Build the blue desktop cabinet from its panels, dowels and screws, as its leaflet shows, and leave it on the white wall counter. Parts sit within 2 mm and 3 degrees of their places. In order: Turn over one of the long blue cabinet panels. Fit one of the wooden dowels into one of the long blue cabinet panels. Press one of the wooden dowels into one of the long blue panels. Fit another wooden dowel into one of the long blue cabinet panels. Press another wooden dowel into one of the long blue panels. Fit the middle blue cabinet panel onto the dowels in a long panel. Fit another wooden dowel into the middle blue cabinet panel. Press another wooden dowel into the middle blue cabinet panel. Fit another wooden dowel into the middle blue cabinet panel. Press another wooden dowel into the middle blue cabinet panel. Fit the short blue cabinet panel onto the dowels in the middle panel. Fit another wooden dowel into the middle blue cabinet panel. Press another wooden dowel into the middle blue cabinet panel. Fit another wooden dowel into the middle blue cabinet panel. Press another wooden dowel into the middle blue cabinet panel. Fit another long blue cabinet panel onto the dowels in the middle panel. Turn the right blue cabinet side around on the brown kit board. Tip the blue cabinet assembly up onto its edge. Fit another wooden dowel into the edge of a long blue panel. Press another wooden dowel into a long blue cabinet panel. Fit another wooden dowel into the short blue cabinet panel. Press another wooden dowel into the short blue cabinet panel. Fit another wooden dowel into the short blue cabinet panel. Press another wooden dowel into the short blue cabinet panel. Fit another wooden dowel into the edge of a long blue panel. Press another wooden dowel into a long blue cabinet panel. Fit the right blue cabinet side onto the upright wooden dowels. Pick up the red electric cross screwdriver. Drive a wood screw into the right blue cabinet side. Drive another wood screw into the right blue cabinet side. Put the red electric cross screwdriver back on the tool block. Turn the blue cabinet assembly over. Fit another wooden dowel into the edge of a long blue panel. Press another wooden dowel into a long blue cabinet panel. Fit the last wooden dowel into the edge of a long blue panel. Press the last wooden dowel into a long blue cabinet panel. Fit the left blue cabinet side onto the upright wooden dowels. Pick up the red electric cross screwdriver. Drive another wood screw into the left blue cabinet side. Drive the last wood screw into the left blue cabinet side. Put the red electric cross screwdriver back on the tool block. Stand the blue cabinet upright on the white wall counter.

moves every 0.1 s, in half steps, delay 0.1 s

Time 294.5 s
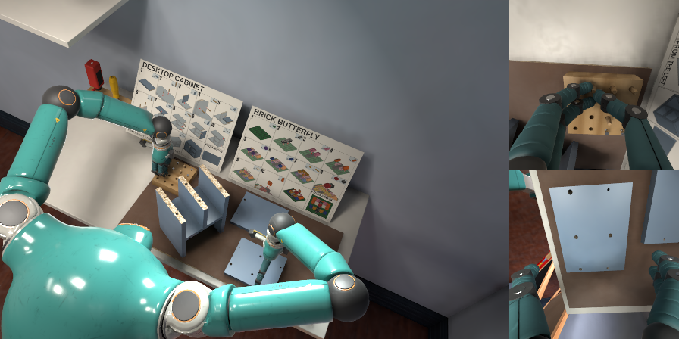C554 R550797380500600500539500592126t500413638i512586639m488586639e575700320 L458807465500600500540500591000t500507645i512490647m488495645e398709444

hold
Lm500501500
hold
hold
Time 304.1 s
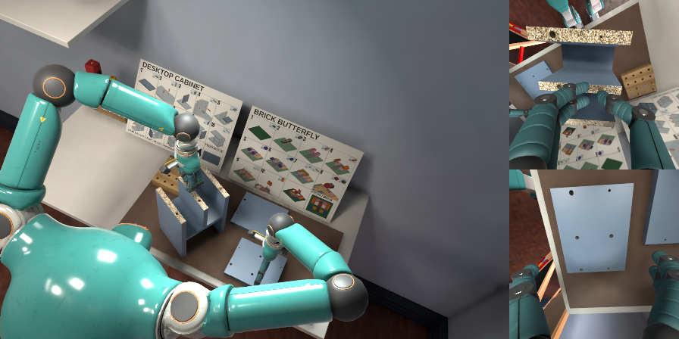C554 R550797379500600500539500592126t500413638i512586639m488586639e575700320 L485753419504600498437504578009t500511643i512485647m488486646e414667418

hold
Lt500512507
Lt500513507
Lt500514507
hold
Lt500514506
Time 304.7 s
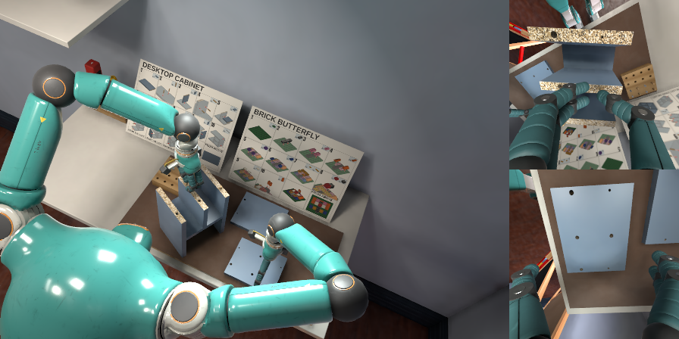C554 R550797379500600500539500592126t500413638i512586639m488586639e575700320 L485753418504600498437504578011t500513644i512485647m488486646e414667418

L500542500t500515506
hold
Lt500516506
L499510504496502501500
L495468509496504501500
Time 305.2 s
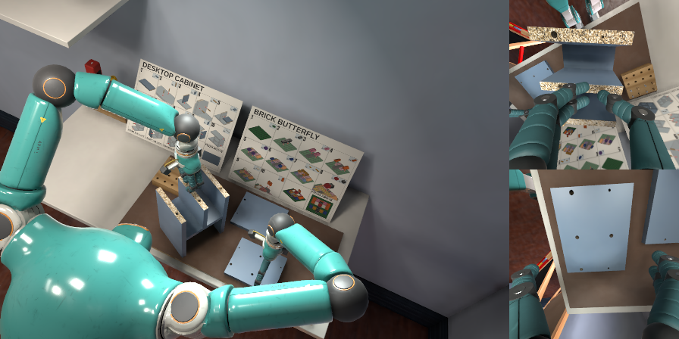C554 R550797379500600500539501592126t500413638i512586639m488586639e575700320 L485753418503600497438504578012t500515646i512485647m488486646e414667418

L481450540498520499500t500515505
L465452571501540496500t500495498
L455480591501552498500t500489496
L455496599502558501500t500489496
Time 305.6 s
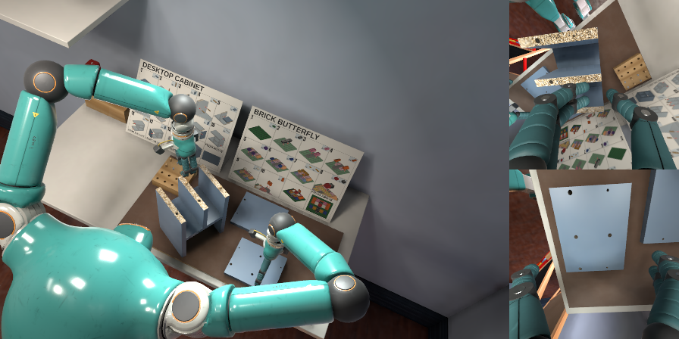C554 R550796380500600500539500592126t500413638i512586639m488586639e575700320 L480745429503600497455504589022t500525649i512485647m488486646e407668421

L456504602503560503500t500494497
L457504600504560501500
L459520592502556501500
L462542582502550501500e485540529
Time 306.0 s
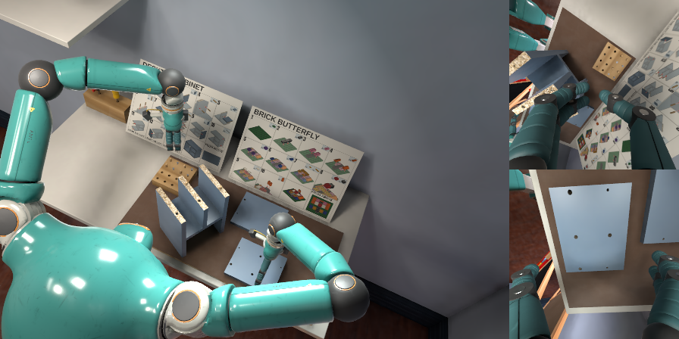C554 R551796380500600500539500592126t500413638i512586639m488586639e575700320 L470745450502600498497502600014t500516645i512485647m488486646e399676429

L472572564502538501500e492538525
L482592545502526501500e496544526
L489606530502518501500e502550528
L490606526502516501500
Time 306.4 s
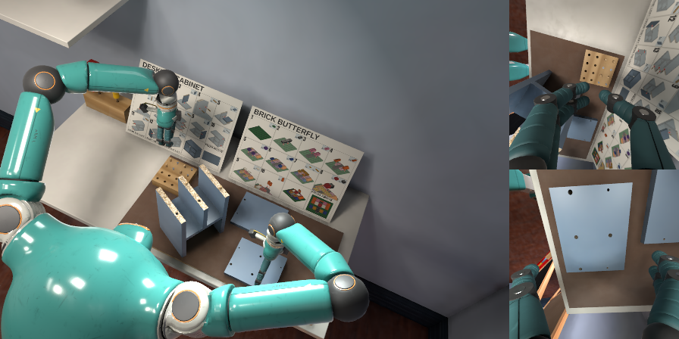C554 R550796380500600500539500592126t500413638i512586639m488586639e575700320 L465761463500600498523502597014t500516645i512485647m488486646e397685435

L487608527502516501500
L489606530503516499500
L490600526503516499500
L492592520500512500500
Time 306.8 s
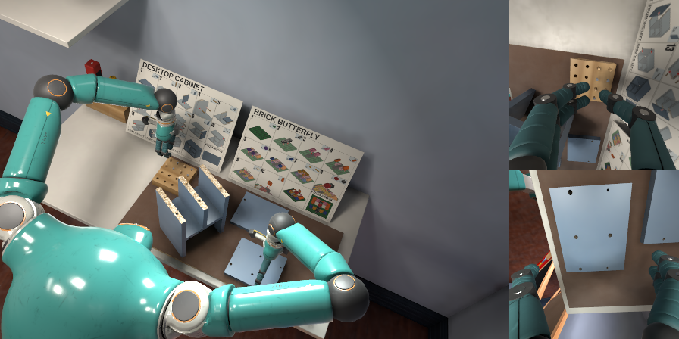C554 R550796380500600500539500592126t500413638i512586639m488586639e575700320 L462784469500600500535500594014t500516645i512485647m488486646e398697441

L494576513500508500500
L496558507
L499538502
L500526500
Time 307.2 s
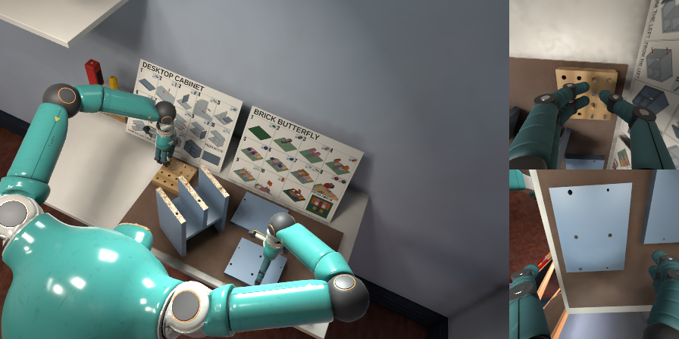C554 R550796380500600500539500592126t500413638i512586639m488586639e575700320 L461798471500600500540500592014t500516645i512485647m488486646e399706444

L500516500
L500508500
hold
hold
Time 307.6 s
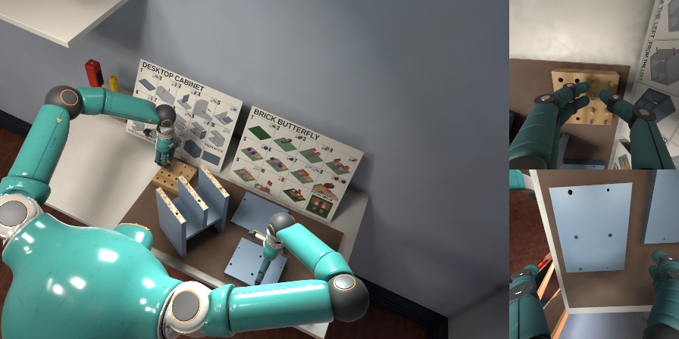C554 R550796380500600500539500592126t500413638i512586639m488586639e575700320 L461801472500600500540500592014t500516645i512485647m488486646e400709444

hold
L500510500500502500500
L500516500
L500522500
L502524501
L500520500499500502500
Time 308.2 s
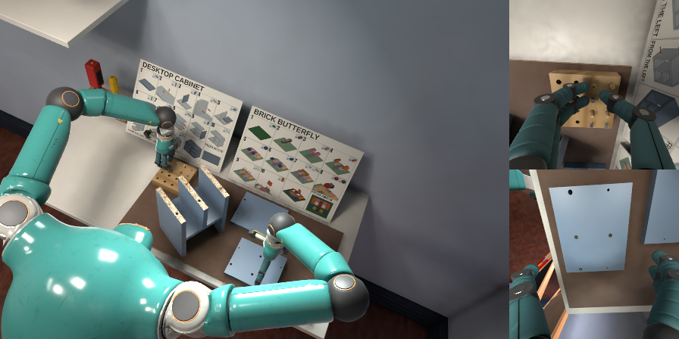C554 R550797380500600500539500592126t500413638i512586639m488586639e575700320 L461805472500600500541500591014t500516645i512485647m488486646e401711444

L499514502
L500510500
L500506500
L500502500
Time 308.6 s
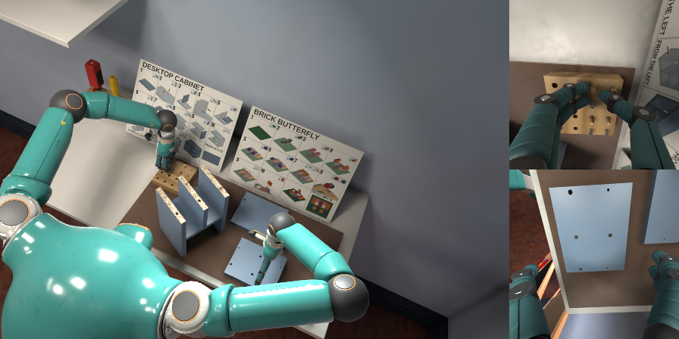C554 R550797380500600500539500592126t500413638i512586639m488586639e575700320 L461808472499600500541500591014t500516645i512485647m488486646e402713445

L500502500t500496500i500505500m500504500
Lt500495500m500505500
Li500506500
Lt500495500i500506500m500505500
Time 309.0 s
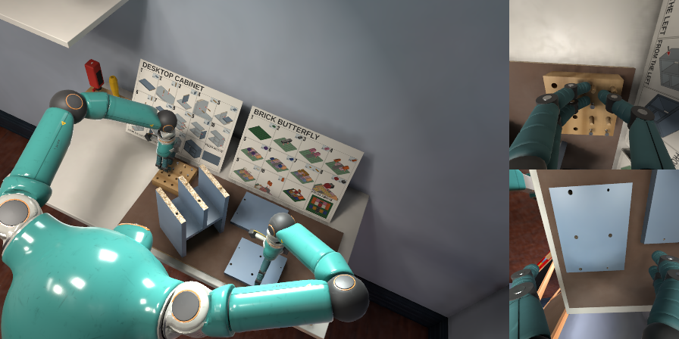C554 R550797380500600500539500592126t500413638i512586639m488586639e575700320 L461808472500600500541500591008t500513645i512488647m488488647e402713445

Lt500495500i500506500m500505500
Lt500498500i500501500m500505500
Lt500498499i500503498m500501499
Lt500495497i500506497m500502498
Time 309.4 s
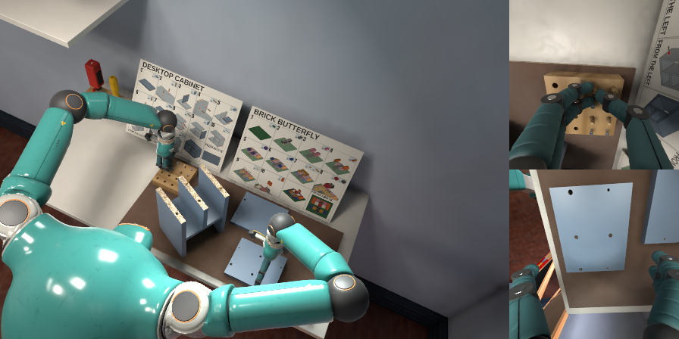C554 R550797379500600500539500592126t500413638i512586639m488586639e575700320 L461807472499600500541501591000t500510646i512491648m488494647e402713445

Li500507497m500502498
Lt500494498
Lt500495498
Lm500501500
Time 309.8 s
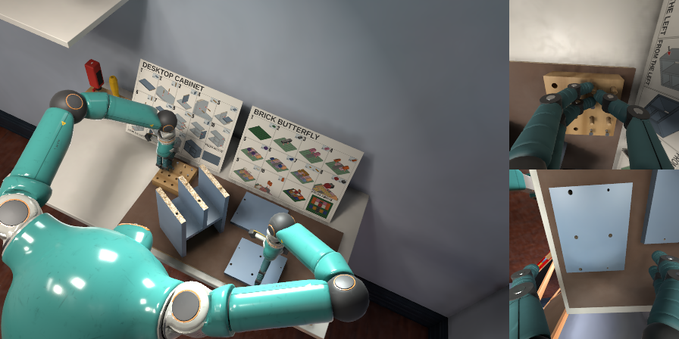C554 R550797380500600500539500592126t500413638i512586639m488586639e575700320 L461808472499600500541500591000t500508645i512491647m488496645e402713445

hold
hold
hold
hold
